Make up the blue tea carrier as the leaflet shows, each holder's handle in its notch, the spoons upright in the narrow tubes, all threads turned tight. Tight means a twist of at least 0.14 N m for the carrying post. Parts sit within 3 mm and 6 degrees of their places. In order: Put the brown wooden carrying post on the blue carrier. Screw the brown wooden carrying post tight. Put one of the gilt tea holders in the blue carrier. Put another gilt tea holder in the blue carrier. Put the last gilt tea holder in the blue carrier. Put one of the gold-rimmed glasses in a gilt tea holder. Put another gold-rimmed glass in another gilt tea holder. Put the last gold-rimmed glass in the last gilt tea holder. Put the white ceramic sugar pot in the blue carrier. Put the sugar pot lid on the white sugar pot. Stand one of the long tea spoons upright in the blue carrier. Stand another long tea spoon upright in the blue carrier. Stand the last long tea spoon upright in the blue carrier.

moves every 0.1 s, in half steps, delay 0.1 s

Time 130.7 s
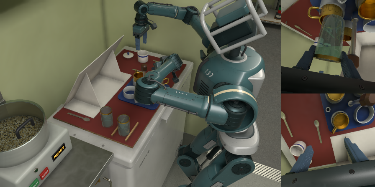C540 R496696584501600500458500409072e563663610 L519711556474564572406501465056e503665449

L494506517
hold
hold
hold
L502504499499500498500
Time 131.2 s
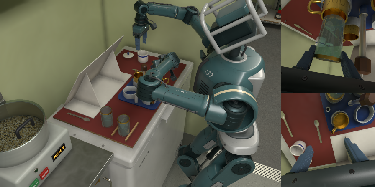C540 R496696584501600500458500409072e563663610 L518712559474564572406500466056e503666451

L504508498
L501510497
L501512497502502499500
L500520500
L500530500500500500500
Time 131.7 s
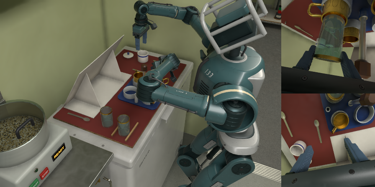C540 R496696584501600500458500409072e563663610 L518715559476564573406501467056e503668451

L500534500
L500534500
L500536500
L502534499
L502524499
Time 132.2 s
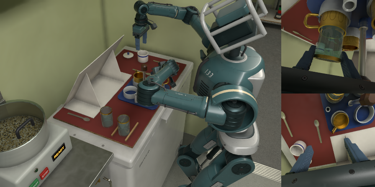C540 R496696584501600500458500409072e563663610 L518725559475564573406501467056e503674451

L499512498
hold
L500502500500500500512
hold
hold
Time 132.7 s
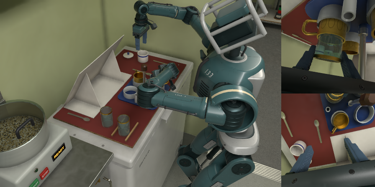C540 R496696584501600500458500409072e563663610 L518727559475564573406501467062e503675452

hold
R499502498 L500498500
R495504487500502500500 L498492501
R488508470 L498482501
R477514444500504500500 L499464498
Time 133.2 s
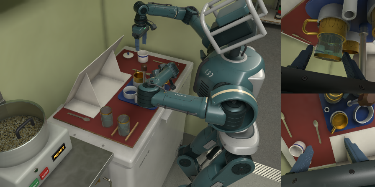C540 R494697581501600500457500410072e561663610 L518725559475564573406501467068e503674451

R467520423500506500500e450492477 L500450496499500498504
R461522410500508500500e440492470 L508446484497498497500
R459524404500508500500e433494462 L519448466491498495500
R461526404500508500500e433498458 L530458440485496491500
R461524404498508501500e436498455 L539470415480494487500
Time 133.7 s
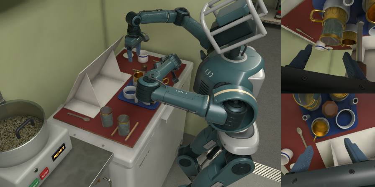C540 R485703558501600501451501413072e545662601 L522712552477569568406503465072e502663447

R461524404498506501500 L541480399477494486500
R462524406500506500500 L536480392474492485500
R460526406500508500500 L527480390474492483500
R459526404498508501500 L519480387472492483500
R461524404498508501500e445502428 L509480384470492484500
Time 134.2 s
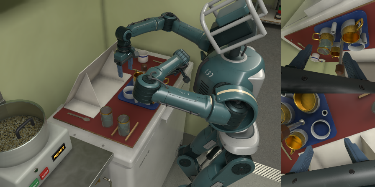C540 R473710530501600500445501417072e527663585 L530706520484587547410507457072e501652432

R461524404500508500500 L498478384470490484500
R460524406500506500500 L486478385470490484500
R460526406500506500500 L476478387471490486500
R460524406498508501500 L466478389471490486500
R462524406498508501500 L456478393472490485500
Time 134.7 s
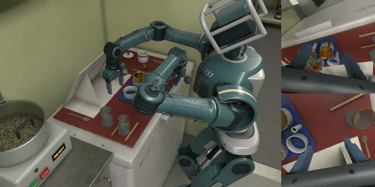C540 R463716508501600501440501420072e515665562 L526701493492597524414505449072e503648410

R462524407501506502500e476510398 L450480399473492487500
R464524416501506502500e482508397 L448482409474492489500
R473518438e491506419 L460486432480494493500
R484512461498504501500 L473492459488496496500
R491504484 L486496482
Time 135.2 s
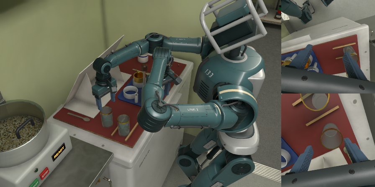C540 R455721488501600500435501424072e511668539 L514696472499600505418502443072e507649396

R496500495 L495498493497498499500
hold
hold
R501506502
R501514502
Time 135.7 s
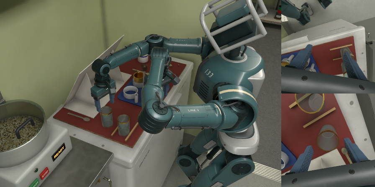C540 R455722488501600500435500424072e511668538 L514696472500600504418502442072e507649395

R500526500502500499500
R502534499
R502540499503498501500
R500538500
R500528500
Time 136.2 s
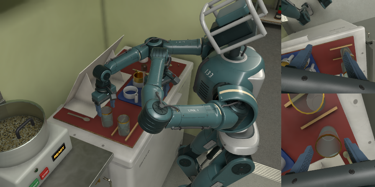C540 R455730488500600502436501423072e510673537 L514696472499600504418502442072e507649395

R500518500
R500508500
hold
hold
R500500500500500500478
hold
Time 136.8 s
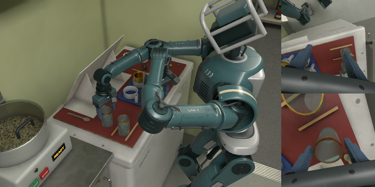C540 R455733488500600502436501423071e510674537 L514696472499600504418502442072e507649395

hold
hold
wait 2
R500496500500500500493
R500488500
R502474504500500500504
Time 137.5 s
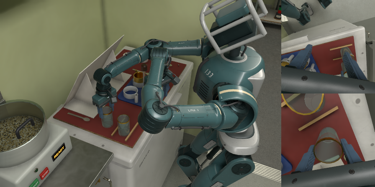C540 R455732488500600502436501423057e510674537 L514696472500600504418502442072e507649395

R504456509
R512448525
R524450549e506468569
R533458571e514468592
R538464584
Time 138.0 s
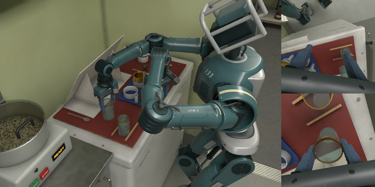C540 R459720497500600502436501423057e512667551 L514696472500600504418502442072e507649395

R541470589
R542472593
R544478592500500500500
R544480592e548488591
R543484595e552492585
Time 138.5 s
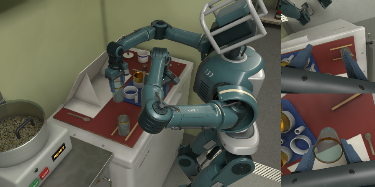C540 R471714522500600501436501423057e522664577 L514696472500600504418502442072e507649395

R543486595e556494579
R545492594e561498575
R545494594
R543498595
R543502595
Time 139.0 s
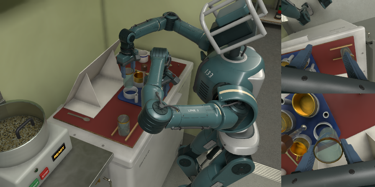C540 R482712544500600501436501423057e539664597 L514696472500600504418502442072e507649395

R542506593
R541506589
R535506574502500499500
R525506550
R513504527
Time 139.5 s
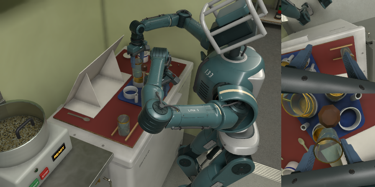C540 R492713567500600501436501423057e555667608 L514696472499600504418502442072e507649395

R505502511
hold
hold
hold
R499502498 L486510502502498504500
